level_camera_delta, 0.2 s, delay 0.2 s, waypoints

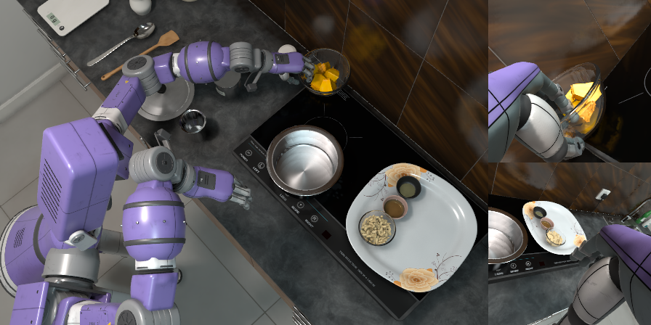R -142 1121 388, 0 100 0, 100 0 -6, 96, tips 15 -12 123, 21 106 124, 4 106 125, -13 107 122. L 61 1408 842, 37 93 5, -92 37 -12, 21, tips 15 -29 124, 21 -64 125, 4 -64 125, -12 -65 122. Camera 1534, -7 92 38, 100 8 0

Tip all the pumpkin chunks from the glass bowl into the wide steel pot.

R500500500 L500500500500502501488t500495500i500508500m500508500r500508500
